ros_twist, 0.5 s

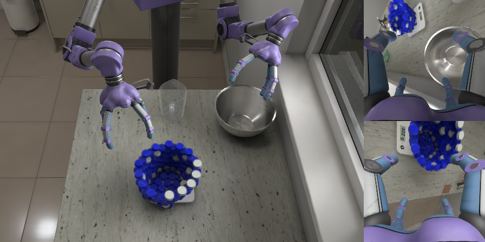R 642 -440 1048, 45 0 -89, 49 -83 25, 170, tips 0 -95 179, 94 0 179, 0 95 179, -94 0 179. L 642 59 1060, 30 -63 -72, -95 -12 -30, 180, tips 0 100 179, 100 0 179, 0 -100 179, -99 0 179. Camera 1388 -645 2071, -54 30 -79, 44 90 4

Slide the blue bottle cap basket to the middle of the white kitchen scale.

right_twist: {linear: {x: 0.058, y: 0.004, z: -0.127}, angular: {x: 0.00, y: 0.00, z: 0.00}}
right_gripper: {position: 0.170}
right_thumb: {thumb_x: 0.000, thumb_y: 0.000, thumb_z: 0.000}
right_index: {index_x: 0.000, index_y: 0.000, index_z: 0.000}
right_middle: {middle_x: 0.000, middle_y: 0.000, middle_z: 0.000}
right_ring: {ring_x: 0.000, ring_y: 0.000, ring_z: 0.000}
left_twist: {linear: {x: 0.000, y: 0.000, z: 0.000}, angular: {x: 0.00, y: 0.00, z: 0.00}}
left_gripper: {position: 0.181}
left_thumb: {thumb_x: 0.000, thumb_y: 0.000, thumb_z: 0.000}
left_index: {index_x: 0.000, index_y: 0.000, index_z: 0.000}
left_middle: {middle_x: 0.000, middle_y: 0.000, middle_z: 0.000}
left_ring: {ring_x: 0.000, ring_y: 0.000, ring_z: 0.000}
